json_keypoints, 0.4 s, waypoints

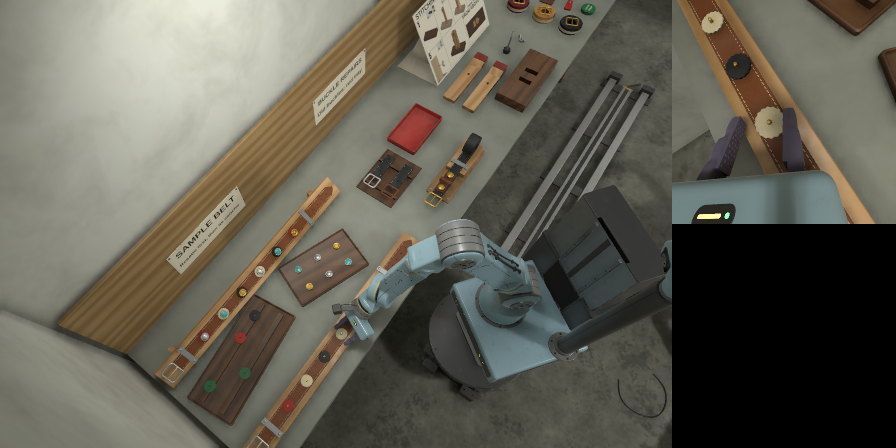R 591 -56 37, 75 17 -64, 22 -98 0, 45. Base. Camera 639 283 1419, -9 -44 -89, -96 29 -5
{"arm": {"points": [500.7, -76.7, 113.4, 583.5, -24.6, 36.6, 597.9, -88.2, 36.7]}, "base": [0.0, 0.0, 0.000]}

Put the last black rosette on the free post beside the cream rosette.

{"arm": {"points": [525.6, -95.2, 146.3, 607.9, -42.5, 69.5, 622.9, -105.9, 69.6]}}
